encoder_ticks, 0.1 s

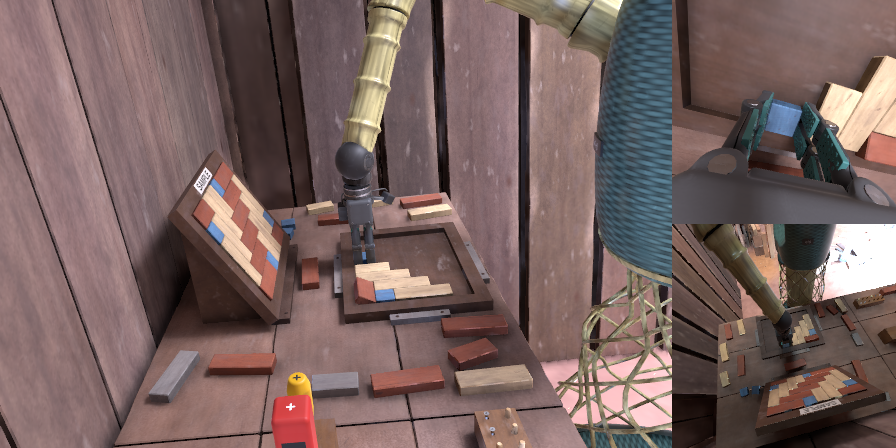R joints 121 15 22 111 -65 -29 48, 662 -136 40, -1 0 -100, -24 97 1, 39. Torso joints 662. Base. Camera 408 971 642, 25 -87 -42, -97 -23 -10
3427,2217,2302,3314,1308,1713,2595,39,662,0,0,2048

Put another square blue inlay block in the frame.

3426,2214,2303,3314,1294,1710,2609,49,660,0,0,2048
